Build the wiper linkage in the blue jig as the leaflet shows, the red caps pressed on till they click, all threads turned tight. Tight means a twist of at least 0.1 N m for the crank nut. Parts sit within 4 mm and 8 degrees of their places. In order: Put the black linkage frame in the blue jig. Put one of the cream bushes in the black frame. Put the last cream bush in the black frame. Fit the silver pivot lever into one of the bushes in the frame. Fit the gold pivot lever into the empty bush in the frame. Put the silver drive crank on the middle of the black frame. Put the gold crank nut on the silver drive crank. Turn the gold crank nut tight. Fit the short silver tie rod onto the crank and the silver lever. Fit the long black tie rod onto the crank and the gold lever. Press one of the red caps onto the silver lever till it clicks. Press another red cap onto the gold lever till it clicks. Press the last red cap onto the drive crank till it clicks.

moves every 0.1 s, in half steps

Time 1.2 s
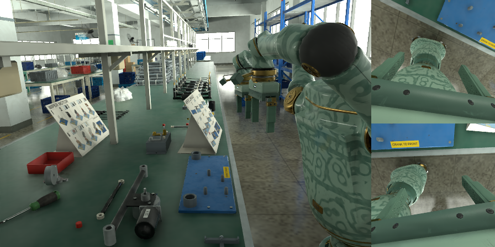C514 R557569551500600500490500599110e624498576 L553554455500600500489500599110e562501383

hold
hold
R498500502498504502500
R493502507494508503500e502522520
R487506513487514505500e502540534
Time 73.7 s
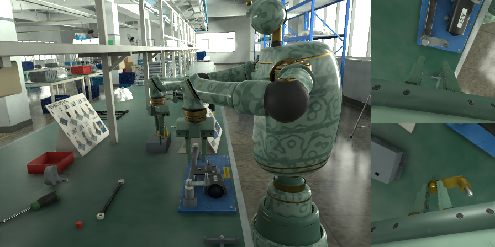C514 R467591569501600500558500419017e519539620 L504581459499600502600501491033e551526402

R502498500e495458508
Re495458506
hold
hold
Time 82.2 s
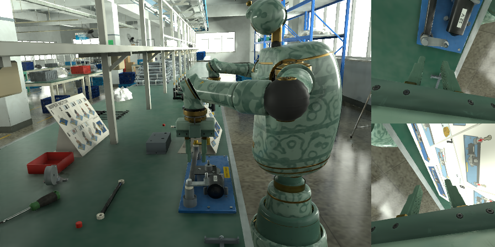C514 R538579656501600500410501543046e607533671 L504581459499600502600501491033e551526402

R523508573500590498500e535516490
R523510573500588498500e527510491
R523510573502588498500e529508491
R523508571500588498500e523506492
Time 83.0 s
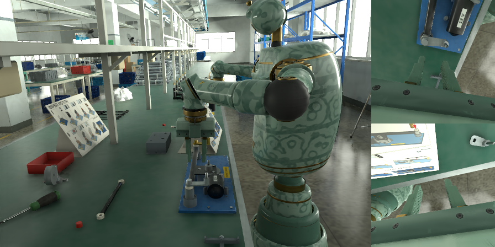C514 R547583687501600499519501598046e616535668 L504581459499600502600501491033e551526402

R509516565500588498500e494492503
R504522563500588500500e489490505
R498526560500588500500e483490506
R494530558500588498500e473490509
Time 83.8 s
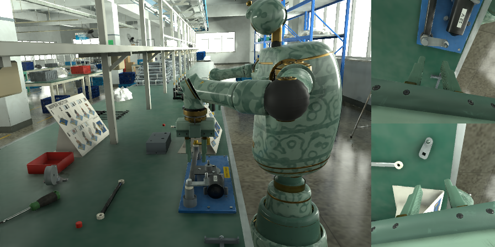C514 R543597711500600499600500507046e605530672 L505581459499600502600501491033e551526402

R467548547500588498500
R467548547500588498500
R469544545500582500500
R479528528502552500500
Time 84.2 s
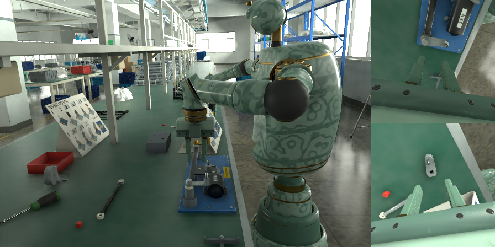C514 R537606721500600499586499449046e587527673 L504581459499600502600501491033e551526402

R491510509
R498500500502502502500
hold
R498500500500500500500
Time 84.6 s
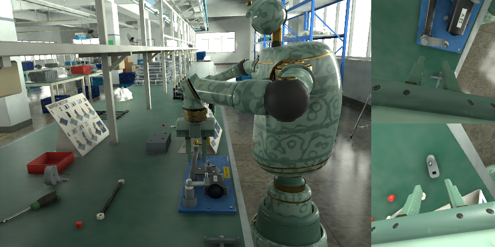C514 R536607721500600500584500446046e585527673 L505581459499600502600501491033e551526402

hold
hold
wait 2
R502500498
hold
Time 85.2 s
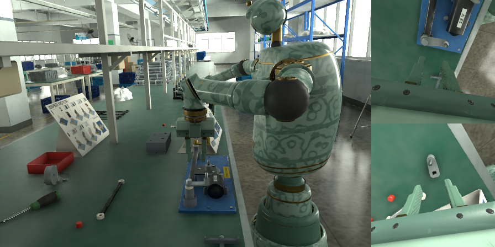C514 R536607721500600500584500446046e585527673 L504581459499600502600501491033e551526402

R500498498
hold
hold
hold
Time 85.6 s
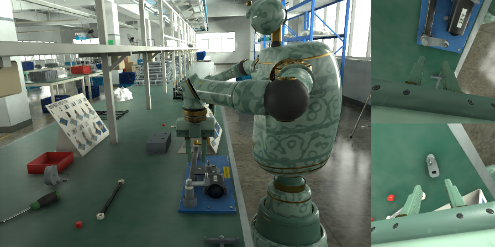C514 R536607721500600500584500446046e585527673 L504581459499600502600501491033e551526402

R506528503500498500500
R510556505500496500500
R509566507500496500500
R509560507502496500500e477528494
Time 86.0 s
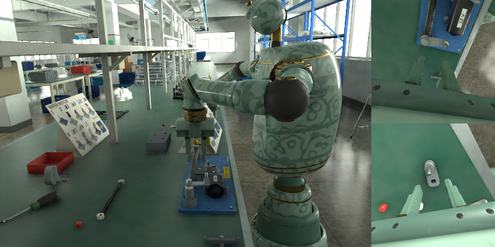C514 R538618722500600500585500448046e580529672 L504581459499600502600501491033e551526402

R506546505e484530494
R504532502
R500516500
hold
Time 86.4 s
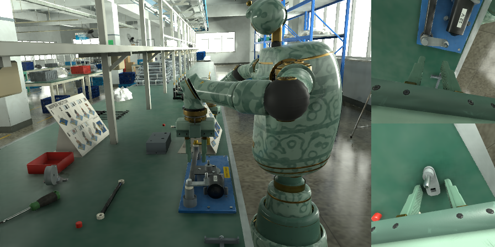C514 R538624722500600500586500449046e577534671 L504581459499600502600501491033e551526402

hold
R500502500500500500460
R500502500500500502460
R498502502500500502460
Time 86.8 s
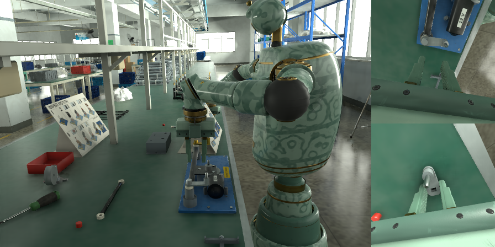C514 R538624722500600500586500449025e577534671 L505581459499600502600501491033e551526402

hold
R500502500
hold
hold
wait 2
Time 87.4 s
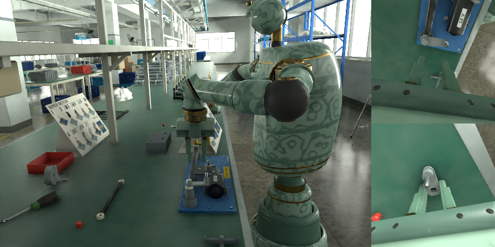C514 R538624722500600500586500449025e577534671 L505581459499600502600501491033e551526402

R500456498500488500500
R500410498500474500500
R504376496500452502500
R504366496502434502500
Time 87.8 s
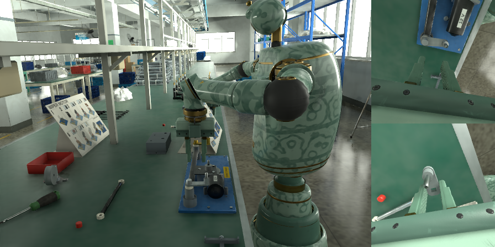C514 R538609722500600500594500466025e586528673 L505581459499600502600501491033e551526402

R504364498502424500500
R502368496502422500500
R501380486502422500500
R499392470502422500500
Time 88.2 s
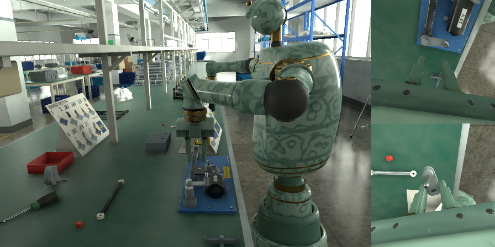C514 R538581720499600500598501520025e595525673 L504581459499600502600501491033e551526402

R497414449502424498500
R495434429502424498500
R492456407500422500500e532508497
R489474388500422500500e532510497
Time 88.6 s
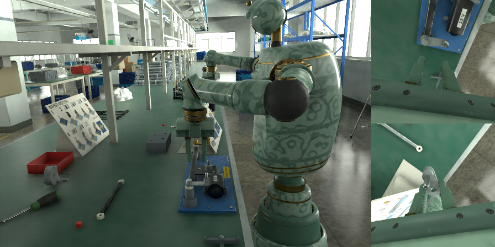C514 R537567706499600501572500569025e601525672 L504581459499600502600501491033e551526402

R489486376500422500500e528510497
R488494368500422500500e520506498
R488498362500424500500e508504501
R488500362498424500500e498500502
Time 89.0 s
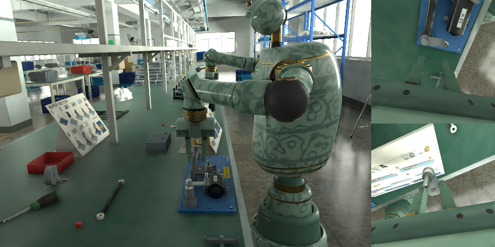C514 R534565679499600501524499597025e606526672 L505581459499600502600501491033e551526402

R488500364498422500500e486496503
R486500364500422500500e469492505
R486498362500424500500e455490507
R488498362498424500500
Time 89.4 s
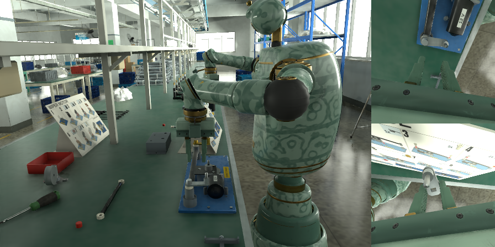C514 R531565651499600500469499595025e600525673 L505581459499600502600501491033e551526402

R488498364498422500500
R488498364498422500500
R486498364500422500500e392468493
R486498364500422502500e381466482
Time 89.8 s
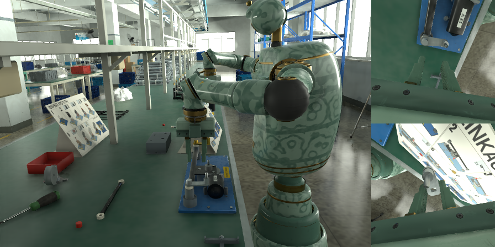C514 R528565622500600500423500564025e581520672 L504581459499600502600501491033e551525402

R488498364498424502500e373468467
R488502366498424500500e366474452
R486504368498422500500
R486510368498422502500
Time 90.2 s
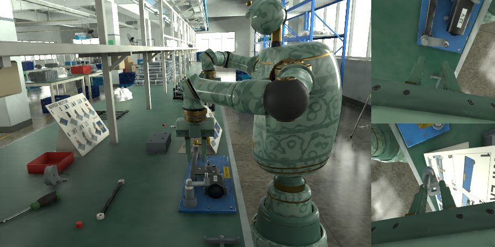C514 R525566594500600499401500514025e552514662 L504581459499600502600501491033e551526402

R487518370498424502500
R487526372498424502500
R485536374498424502500
R485544374498422502500
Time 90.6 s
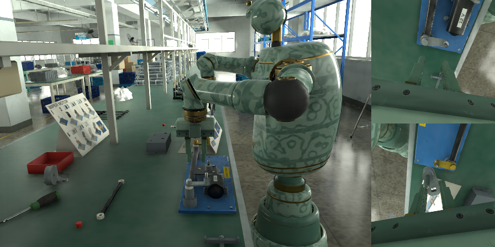C514 R522572567501600499409500459025e528517640 L504581459499600502600501491033e551526402

R487548376498422502500e430564378
R487552376498422502500e447572376
R487554376498424502500e463574375
R487554376498424502500e477574375
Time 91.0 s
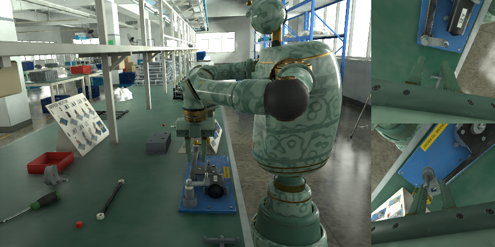C514 R519583540502600499445501417025e516531614 L504581459499600502600501491033e551525402

R485554376498424502500e491574376
R486552384498428502500
R493532427498454502500
R499510474
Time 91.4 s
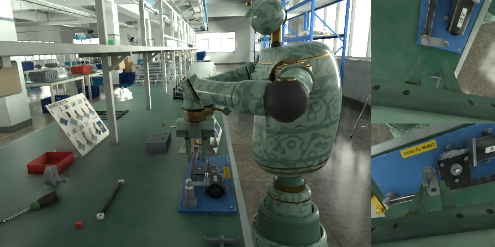C514 R517593518503600500488501401025e515544591 L504581459499600502600501491033e551526402

R500500498498496502500
hold
hold
B500501500
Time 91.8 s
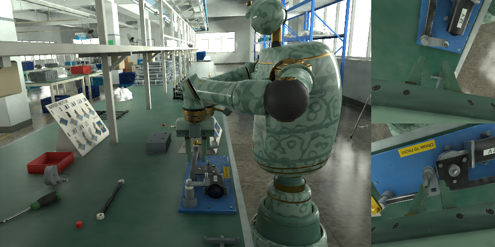C514 R517593518502600499490500400025e516544591 L504581459499600502600501491033e551526402

B500507501
B500518502
B499528503
B499530503
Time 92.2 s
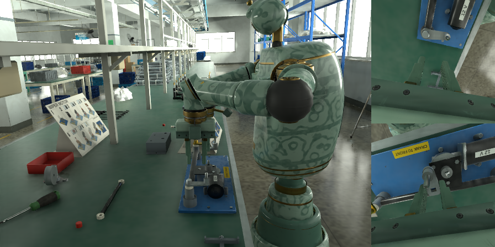C514 R517593511502600499491499400025e515544584 L504581452499600502600501491033e551526395

B499523503
B500511501
hold
hold
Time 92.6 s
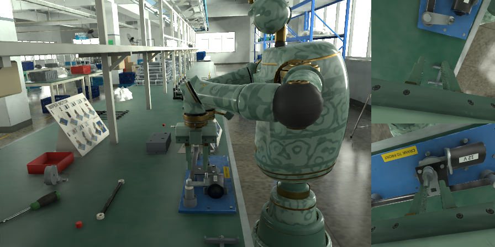C514 R516593504502600500491500400025e514544577 L504581445499600502600501492033e552526389

hold
hold
hold
hold
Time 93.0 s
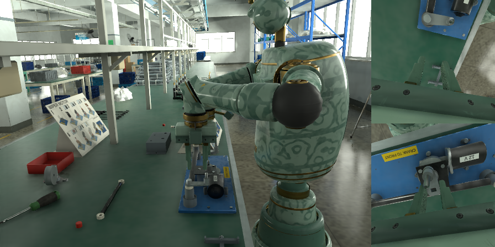C514 R516593504502600500491500400025e514544578 L504581445499600502600501492033e552526389

R504516502500504500500
R508532503500506500500
R506524503
R504508502
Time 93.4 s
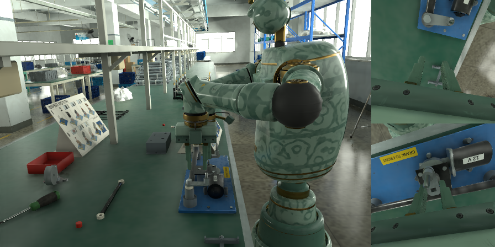C514 R517597505502600499488500401025e515547578 L504581445499600502600501492033e552526389

hold
hold
R502504498502502500500
R502510496502502502500
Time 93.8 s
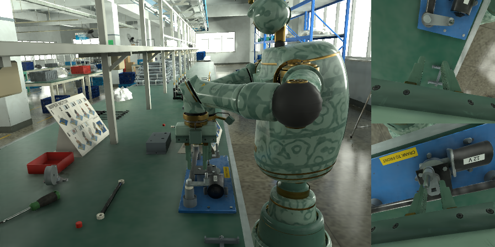C514 R518598505502600500488500401025e515547578 L504581445499600502600501492033e552526389

R502512496
R502510498
R502512500
R502512500
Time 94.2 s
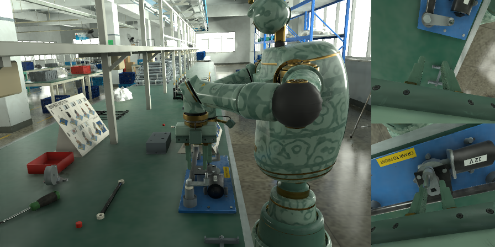C514 R518600504501600500488500401025e516549577 L504581445499600502600501492033e552526389

R500508500
hold
hold
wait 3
R500496502
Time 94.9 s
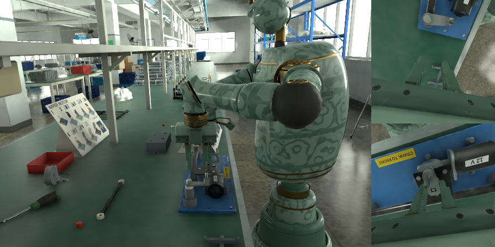C514 R518602504501600500488500401025e516550577 L504581445499600502600501492033e552526389

hold
hold
hold
R500506500
R500512500
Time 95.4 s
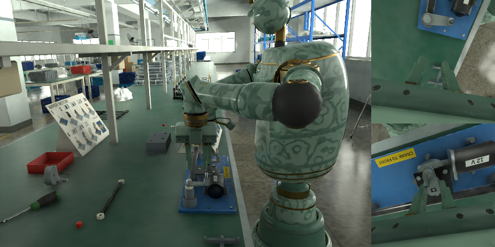C514 R518602504501600500488500401025e516550577 L504581445499600502600501492033e552526389

R500516502
R500514502
R500510502
R500508502
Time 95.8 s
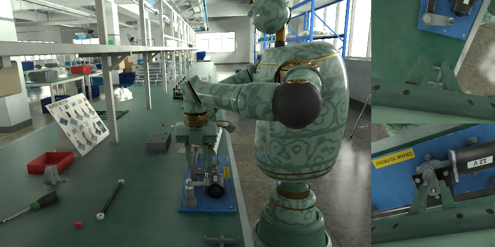C514 R518604504501600500488500401025e517552578 L504581445499600502600501492033e552526389

hold
hold
R500506502500500500516
hold
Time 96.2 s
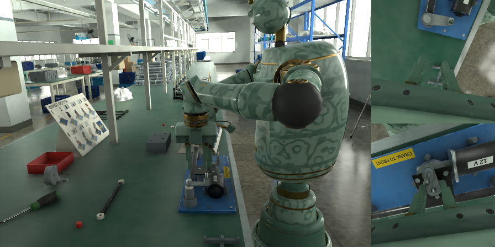C514 R518605504500600500488500401040e517552577 L504581445499600502600501492033e552526389

hold
hold
R502492498
R502468500
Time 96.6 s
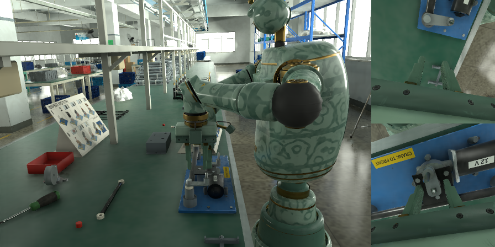C514 R518604504501600500488500401041e517552578 L504581445499600502600501492033e552526389

R501442506
R502438536e487458533
R503448571500500500491e491466567
R504458599e498470594
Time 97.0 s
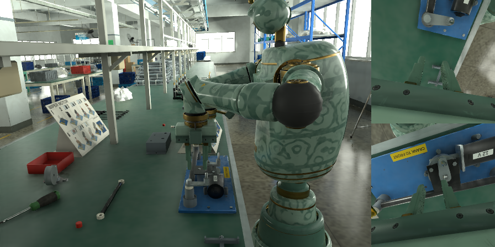C514 R518592514500600499488500401032e514544585 L504581445499600502600501492033e552526389

R505464611e507470607
R504466615e517472610
R504466617e528474614
R504468617e539474611
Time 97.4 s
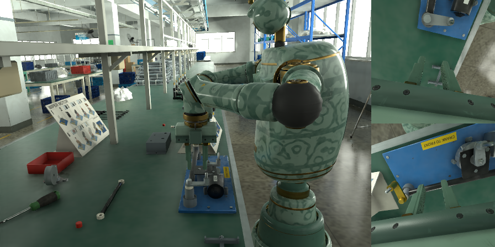C514 R518585538500600499488499401032e518539609 L504581445499600502600501492033e552526389

R505470607e544476601
R505482569
R501492526
hold
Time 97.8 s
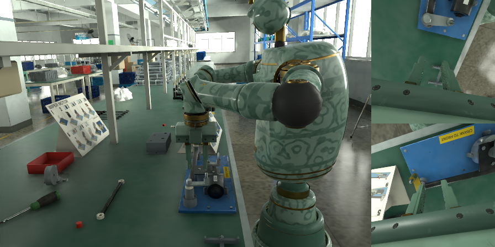C514 R518582550501600500488500401032e524535623 L504581445499600502600501492033e552526389

R500500500
hold
hold
hold
R502502500
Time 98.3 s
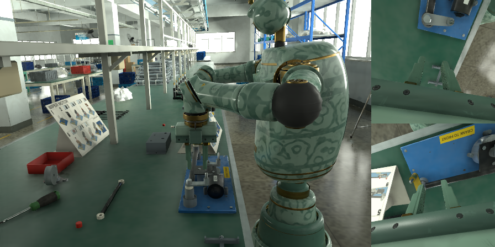C514 R518582550501600500488500401032e524535623 L504581445499600502600501492033e552526389

hold
hold
R500498500
hold
B500498500
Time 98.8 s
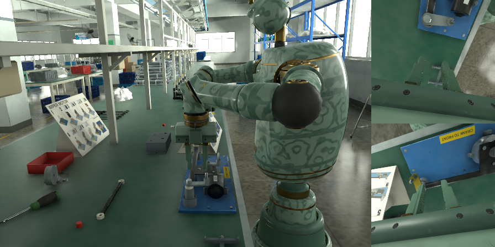C514 R518582550501600500488500401032e524535623 L504581445499600502600501492033e552526389

B499490500
B498480500
B498469500
B497460499
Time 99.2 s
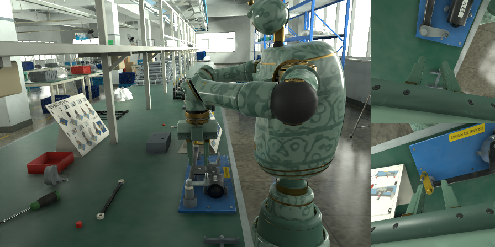C514 R520582560501600500488500401032e525535630 L506581455499600502600501492033e553526396

B496452499
B496447499
B496443500
B495443500
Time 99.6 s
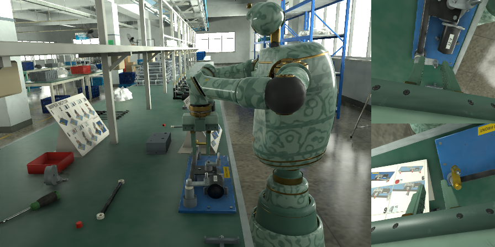C514 R524582583501600500487500401032e529535652 L509581478499600502600501491033e556526418

B495444499
B496447499
B496453499
B497459500
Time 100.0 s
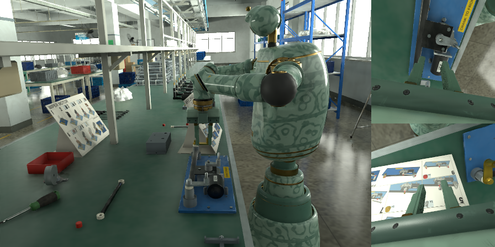C514 R527582605501600500487500401032e533535675 L513581500499600502600501491033e559526441

B497468500
B498479500
B499490499
hold
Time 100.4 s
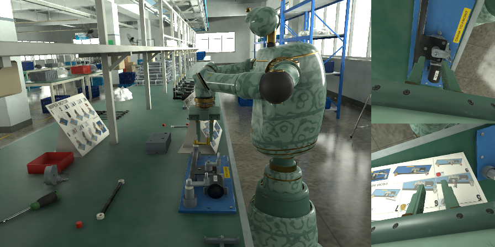C514 R529582613501600500487500401032e534535685 L514581508499600502600501491033e561526451

hold
hold
hold
hold
